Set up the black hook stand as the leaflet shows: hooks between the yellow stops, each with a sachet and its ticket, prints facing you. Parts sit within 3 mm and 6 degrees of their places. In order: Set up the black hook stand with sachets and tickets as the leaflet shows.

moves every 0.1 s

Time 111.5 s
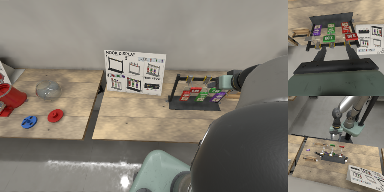C557 R577606335501584554400500503066e513520247

R499500499 B510482500
hold
hold
hold
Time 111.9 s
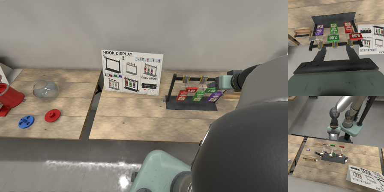C557 R577606335501584554400500503066e516520247

hold
hold
hold
R513503498501503504500
R526507495502507510500
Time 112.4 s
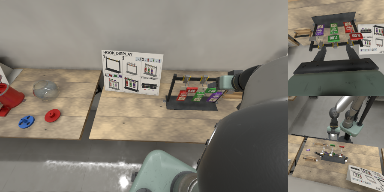C557 R579606335501584554400498505066e519519247

R536510495504511519500
R538511496506513526500
R534510497507513530500
R526508498507513531500
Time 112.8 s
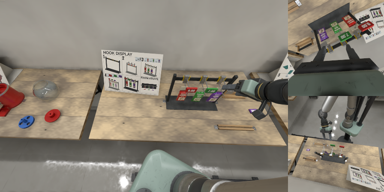C557 R594611333481576562411460521066e554517241

R525508499504516530500
R531510499500518529500e559518485
R536514499496520527500e551520491
R541517499492523525503e540518499
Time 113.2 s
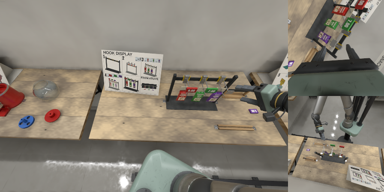C557 R608616333468563571446427541066e581524235

R543519500490524524500
R545521501489524523500
R546523501489524522500
R545524502489525522500
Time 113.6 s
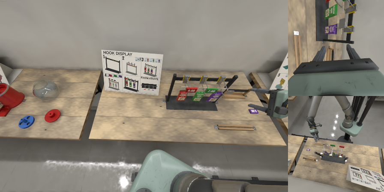C557 R628625333471564571494424565069e596533239

R545525503490526522500
R546527504490526521503
R546528504490527520500
R545529505490527520500
